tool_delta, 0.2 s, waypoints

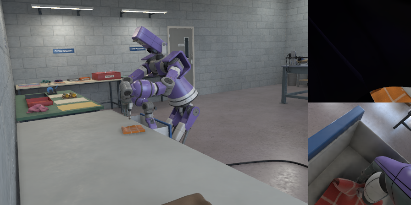R -52 586 1852, -26 89 38, 49 46 -74, 0, tips 13 49 120, 23 56 126, 4 60 126, -13 51 122. L -177 369 1577, 0 100 5, 16 5 -99, 47, tips 15 -16 124, 21 -77 126, 4 -78 125, -12 -78 122. Base. Camera 1257, -1 18 98, 100 5 0

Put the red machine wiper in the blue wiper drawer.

R500504503495500499500t506522488i497479490m501488494r500500500 L500500500500500500501t500500500i500501500m500500501r500500500
